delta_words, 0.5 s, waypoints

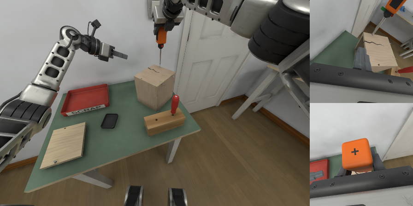R 27 116 596, -24 65 72, 95 0 32, 42. L -151 208 527, 72 49 49, 63 -16 -76, 0. Base. Head 3 46. Camera 476, 0 72 70, 100 0 0

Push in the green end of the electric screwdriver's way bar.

R left 1 up 4 near 2 tipaway 0 close 10 L right 0 B500500500
